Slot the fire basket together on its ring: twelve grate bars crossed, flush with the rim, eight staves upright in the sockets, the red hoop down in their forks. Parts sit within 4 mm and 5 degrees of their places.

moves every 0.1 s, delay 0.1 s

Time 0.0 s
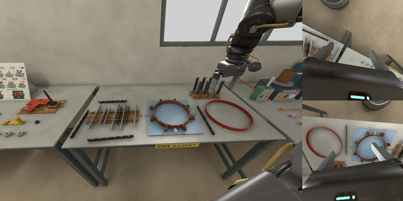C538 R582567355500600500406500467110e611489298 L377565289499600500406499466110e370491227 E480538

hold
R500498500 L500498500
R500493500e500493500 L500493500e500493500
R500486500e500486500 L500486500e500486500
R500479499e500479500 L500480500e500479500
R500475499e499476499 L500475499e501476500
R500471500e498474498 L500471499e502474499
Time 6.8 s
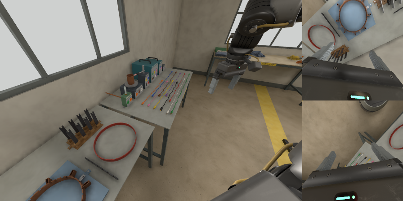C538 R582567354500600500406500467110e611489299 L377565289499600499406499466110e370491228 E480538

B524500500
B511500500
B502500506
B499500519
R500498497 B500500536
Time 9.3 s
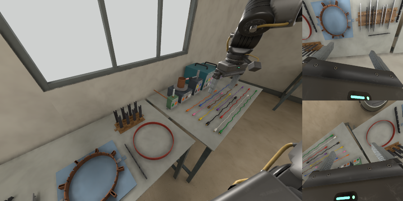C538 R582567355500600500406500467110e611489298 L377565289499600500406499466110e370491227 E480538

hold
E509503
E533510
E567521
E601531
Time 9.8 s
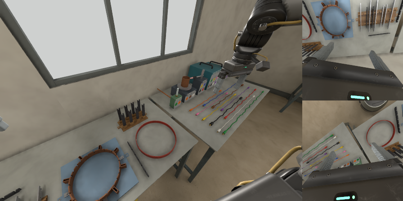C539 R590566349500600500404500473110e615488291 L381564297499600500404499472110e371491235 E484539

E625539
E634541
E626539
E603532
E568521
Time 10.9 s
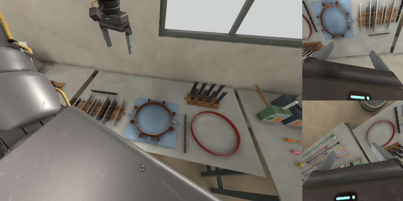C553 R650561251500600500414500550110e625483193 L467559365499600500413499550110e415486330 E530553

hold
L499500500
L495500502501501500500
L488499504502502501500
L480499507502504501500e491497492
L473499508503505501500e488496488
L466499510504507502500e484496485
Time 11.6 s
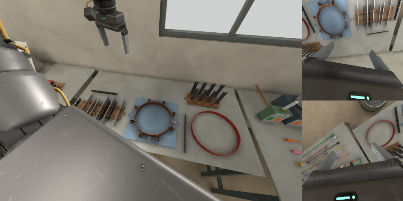C553 R650561251500600500414500550110e625483193 L462559367498600502415497553110e413485328 E530553

L459499510504508503500e480497483
L452500510504509503500e478498481
L446502508504510503500e474499478
L441505506504512504500e471501476
L436507502503513504500e470503475
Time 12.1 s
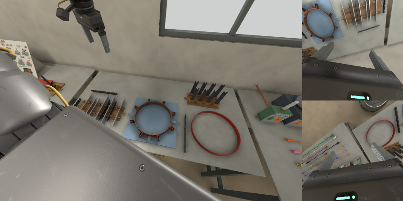C553 R650561251500600500414500550110e625483193 L440559372495599509424491565110e403484320 E530553

L433511498502514505500e468506473
L432515494501515505500e468509472
L433520489500516504500e468512472
L435524485499516503500e467515472
L439529481498517503500e468518474
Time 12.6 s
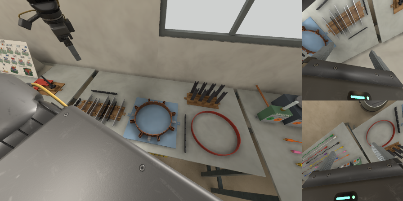C553 R650561251500600500414500550110e625483193 L404568368492599512445485582110e384490304 E530553

L444534478497518503500e470520476
L450538475496519502500
L456540474496519501500
L464541473496519500500e476526481
L470541473495519500500e479525484
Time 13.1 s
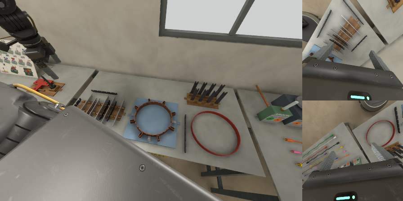C553 R650561251500600500414500550110e625483193 L383584358494599509471489595110e372498295 E530553

L477540474495519500500e482525487
L482538476496518499500e484524489
L487534478496516499500e487521490
L491530481496514499500e489518493
L494526484497512499500e492516496
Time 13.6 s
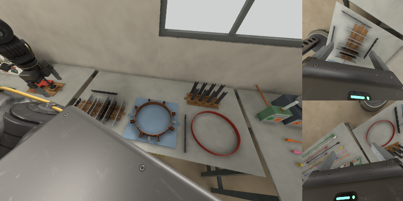C553 R650561251500600500414500550110e625483193 L373604345498600502502498600110e363512288 E530553

L496520487498510498500e493513495
L498515491498507499500e495510497
L499509494499505499500
hold
L500501499
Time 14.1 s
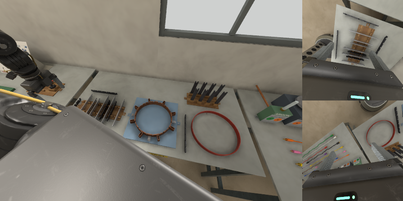C553 R650561251500600500414500550110e625483193 L371611341500600500514500599110e360516286 E530553

hold
hold
L505505498500500500460
L512512497500500500460
L521521494500500500460
L528528493500499501460
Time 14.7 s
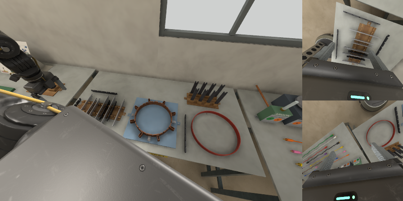C553 R650561251500600500414500550110e625483193 L375615340500600500514500599090e360518288 E530553

L535535491500499500460
L538540490500500500460
L539541489500500500460
L540541489500500500471
L540541489
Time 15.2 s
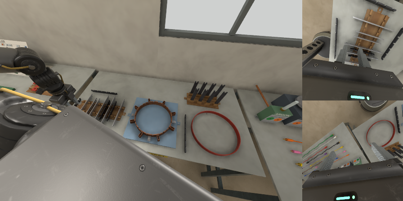C553 R650561251500600500414500550110e625483193 L391632336500600500513500599025e359526296 E530553

L539540489
L536537490
L532532491
L524525493
L516516495
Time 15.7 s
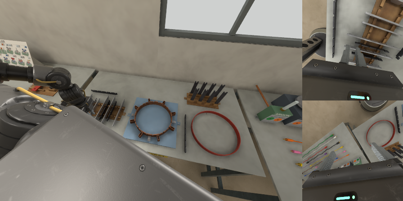C553 R650561251500600500414500550110e625483192 L409651331500600500514500599018e364545314 E530553

L508508497
L503503499
hold
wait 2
L497501495
L493503488499499500500
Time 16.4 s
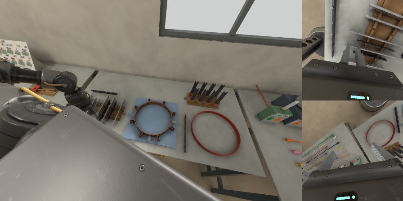C553 R650561251500600500414500550110e625483193 L412653330500600500514500599018e365547316 E530553

L488507478
L484510471
L481513466
L481516466500499500500
L485519473
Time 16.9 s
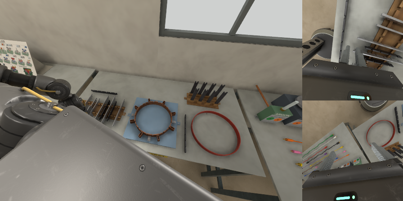C553 R650561251500600500414500550110e625483193 L406657320500600499513501599018e363543312 E530553

L490521482
L496523492
L498523497
L500520499
L500515500
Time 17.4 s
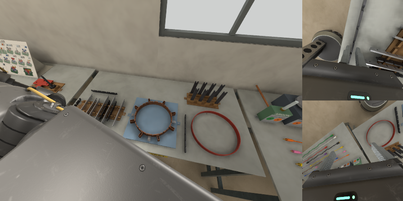C553 R650561251500600500414500550110e625483193 L401668312500600499512501599018e364548314 E530553

L500509500
hold
hold
L500499500500500500482
hold
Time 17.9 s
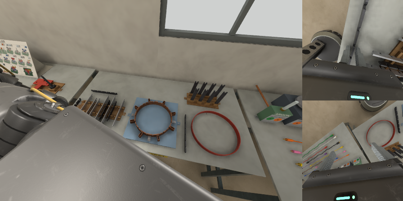C553 R650561251500600500414500550110e625483193 L401671312500600499512501599018e364550315 E530553

hold
hold
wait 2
L501492500
L501483500
L500472500501500500500
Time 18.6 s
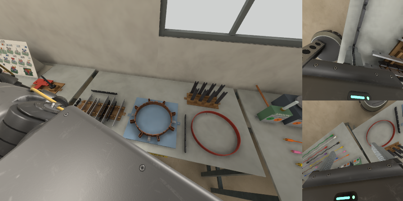C553 R650561251500600500414500550110e625483193 L401670312500600499512501599005e364549314 E530553

L500465500e493474482
L506465503
L514471507
L526481514
L538487521500501500500
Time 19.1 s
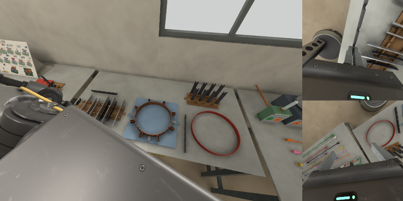C553 R650561251500600500414500550110e625483193 L404656313500600500512500599005e362540309 E530553

L547494525
L551497526500501500500
L554499525500501500500
L555499522
L556500518500502500500e549543547
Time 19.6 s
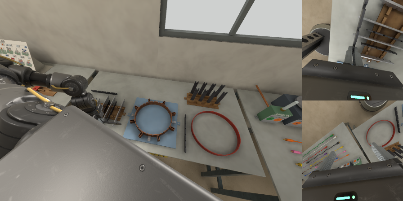C553 R650561251500600500414500550110e625483192 L428653325500600500513500599005e374564328 E530553

L557500514e556529549
L558499511e564515550
L558499508500501501500e569503549
L558499505e572495544
L558499503500502500500e574488537
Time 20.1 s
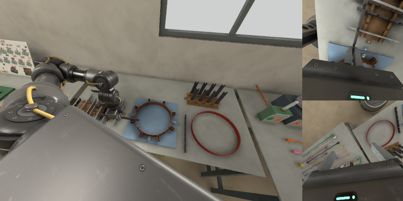C553 R650561251500600500414500550110e625483192 L456653331499600500515500599005e406571351 E530553

L559498502e573482531
L559499502e574477525
L559499503499501500500e572474519
L558499503500502500500e572472512
L555499503e562483505
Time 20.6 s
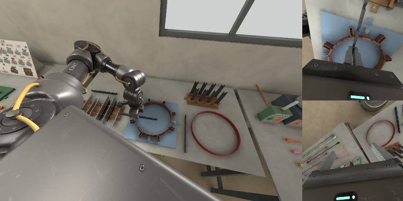C553 R650561251500600500414500550110e625483193 L481653333499600500517500599005e434563362 E530553

L549501502e550495500
L537506501e534505498
L525509501500501499500e524507497
L512512501e511508498
L504512500
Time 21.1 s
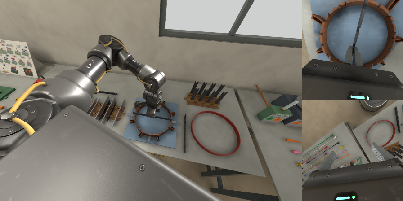C553 R650561251500600500414500550110e625483193 L503656334499600500519500598005e458561362 E530553

L500508500
hold
hold
L500499500
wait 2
L498503500
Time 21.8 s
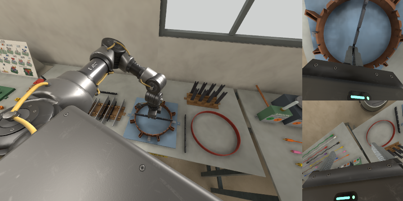C553 R650561251500600500414500550110e625483193 L504659334500600500519500598005e458563362 E530553

L497507500500499500500
L497509500
L499508500
L499505497
L499502495
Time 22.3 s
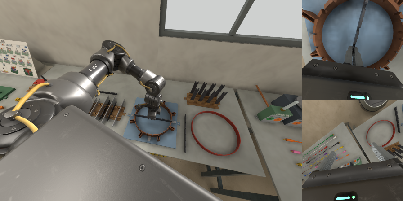C553 R650561251500600500414500550110e625483192 L503662334500600500518500598005e458565362 E530553

L499504495
L499506497
L500508500
L500508501
L500507501
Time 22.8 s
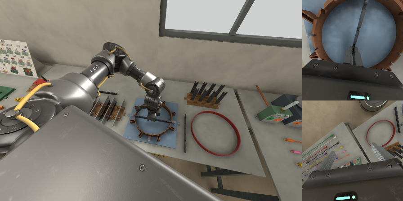C553 R650561251500600500414500550110e625483192 L503665333500600500518500598005e458567361 E530553

L500504501
L500502500
hold
hold
L500500500500500500513
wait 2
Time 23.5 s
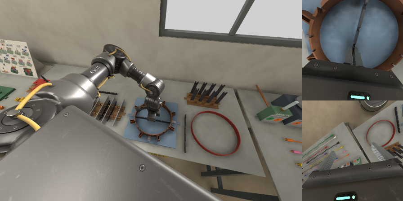C553 R650561251500600500414500550110e625483193 L503667333500600500518500598005e458569361 E530553

hold
hold
hold
L500492500
L500483500
L498475501
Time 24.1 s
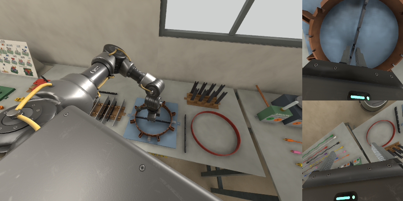C553 R650561251500600500414500550110e625483193 L503666333500600500518500598018e458568361 E530553

L494473503
L483475509
L472481516e466480504
L459489523e450485502
L452495528e442490498
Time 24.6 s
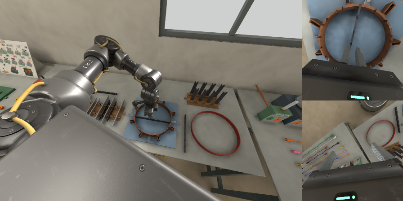C553 R650561251500600500414500550110e625483193 L497654337500600500518500598018e450559363 E530553

L447499529e438492494
L448499530e438493490
L448500530e441496486
L448500530e444497483
L448500529e448495481
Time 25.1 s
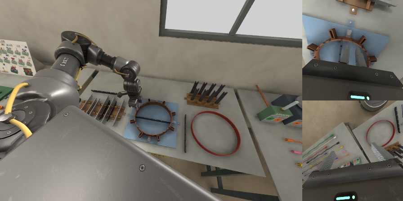C553 R650561251500600500414500550110e625483193 L473653350500600500518500598018e421555360 E530553

L448499530
L448500530
L449500530
L448500530
L448500529
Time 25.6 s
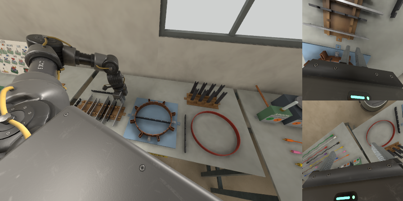C553 R650562251500600500414500550110e626484193 L448653365500600500518500598018e398554350 E530553

L448500530
L448500530501499501500
L448500530
L449500529e490497493
L453500527
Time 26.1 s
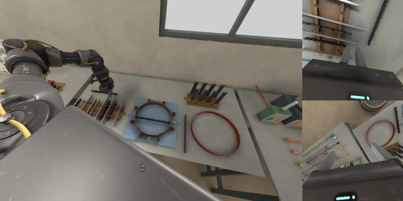C553 R650562251500600500414500550110e626484193 L423654379500600500518500598018e387554342 E530553

L458499524
L468499518
L479499512
L490500506
L496500502
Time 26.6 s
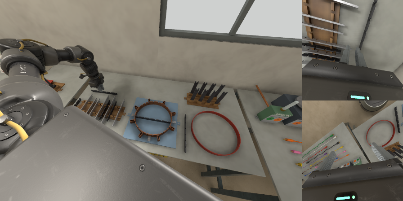C553 R650561251500600500414500550110e625483192 L404653390500600500517500598018e385553340 E530553

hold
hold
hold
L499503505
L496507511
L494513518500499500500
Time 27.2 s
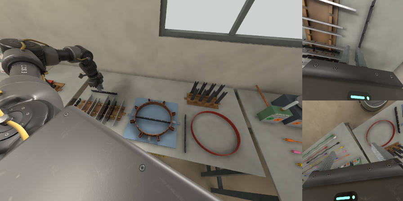C553 R650561251500600500414500550110e625483193 L403654391500600500517500598018e386553341 E530553

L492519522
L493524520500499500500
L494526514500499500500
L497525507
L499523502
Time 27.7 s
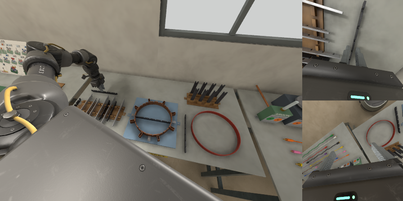C553 R650561251500600500414500550110e625483192 L400665400500600499516501599018e397561348 E530553

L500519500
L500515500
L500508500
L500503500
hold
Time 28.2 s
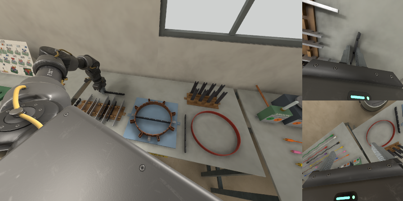C553 R650561251500600500414500550110e625483192 L400671400500600500516500599018e399565349 E530553

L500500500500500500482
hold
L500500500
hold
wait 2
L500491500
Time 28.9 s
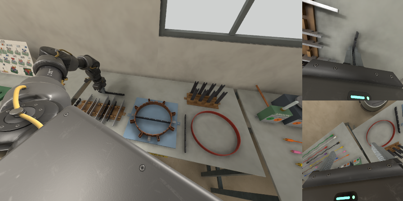C553 R650561251500600500414500550110e625483193 L400671400500600500516500599005e399565349 E530553

L500481500
L500469500
L502462499e487477494
L509464496e488477494
L519471491e489482494
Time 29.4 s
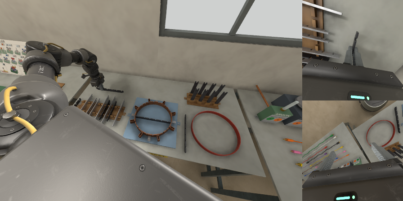C553 R650561251500600500414500550110e625483193 L400659400499600500516500599005e395559347 E530553

L534482484e492487494
L547489480
L555495476
L557498474
L558499473499501499500
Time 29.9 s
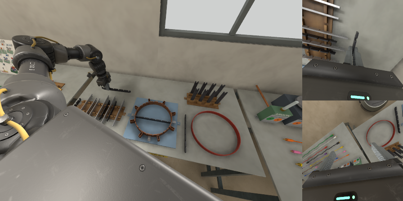C553 R650561251500600500414500550110e625483193 L420653391499600500516500599005e392553346 E530553

L557499474e517499511
L558499475e522499513
L558500474e526500515
L558500474500501499500e531501517
L558500474
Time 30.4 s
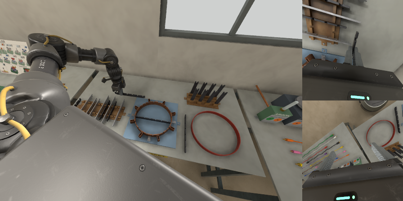C553 R650561251500600500414500550110e625483192 L450653377499600500517500599005e405554353 E530553

L557499474
L558499473
L557499473
L558499474499501499500e551501514
L557499474e551502511
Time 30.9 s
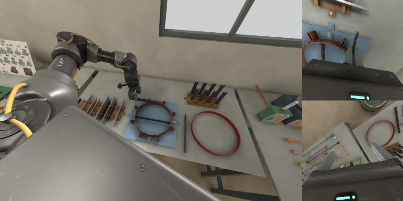C553 R650561251500600500414500550110e625483192 L475653366499600500517500599005e421555359 E530553

L558499474e553504508
L555500475e553506505
L550502477500501499500e551506502
L539505482e540506500
L529507487
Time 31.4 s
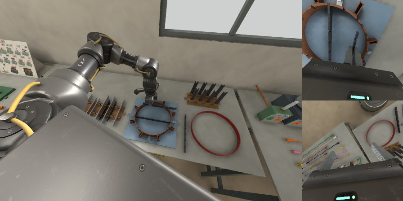C553 R650561251500600500414500550110e625483193 L503654354500600500518500598005e450558363 E530553

L514512493
L505513498
L500510500
L499504500
hold
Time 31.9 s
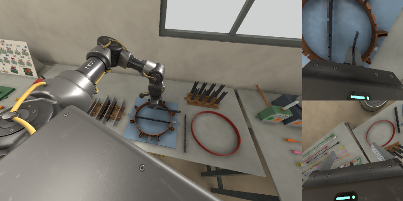C553 R650561251500600500414500550110e625483192 L507659352500600500519500598005e455561362 E530553

hold
hold
hold
L494498501
L488497503
L480497504
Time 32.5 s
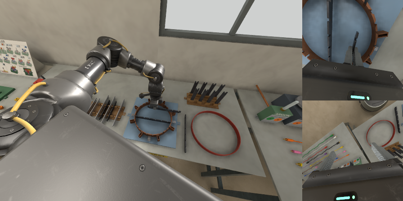C553 R650561251500600500414500550110e625483192 L506659352500600500519500598005e454561362 E530553

L475497505
L472499506
L474500506
L479501504
L485501502
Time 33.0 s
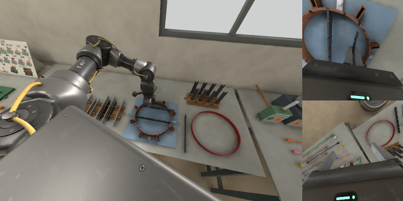C553 R650561251500600500414500550110e625483193 L494658355500600500519500598005e441560363 E530553

L492500501
hold
hold
hold
hold
L500504500
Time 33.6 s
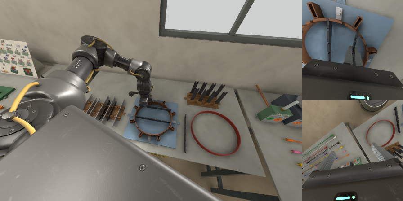C553 R650561251500600500414500550110e625483193 L491658356500600500519500598005e438560362 E530553

L501507499
L501509499
L501507500
L500505503
L500503504
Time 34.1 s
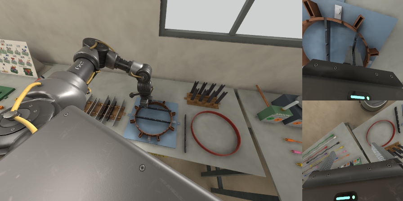C553 R650561251500600500414500550110e625483193 L491662356500600500519500598005e439563362 E530553

L500504504
L501505503
L501507501
L500508500
L500508500
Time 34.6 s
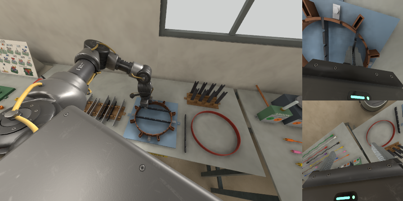C553 R650561251500600500414500550110e625483193 L491664356500600500519500598005e440564362 E530553

L500505500e503500500
hold
L500500500
hold
hold
L500500500500500500510
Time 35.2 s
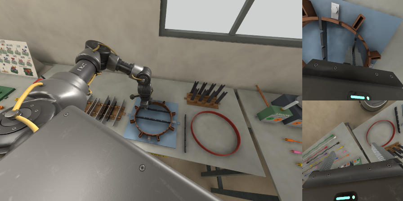C553 R650561251500600500414500550110e625483193 L491666356500600500519500598005e440565362 E530553

L500500500500500500509
hold
hold
hold
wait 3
L500492500500500500504
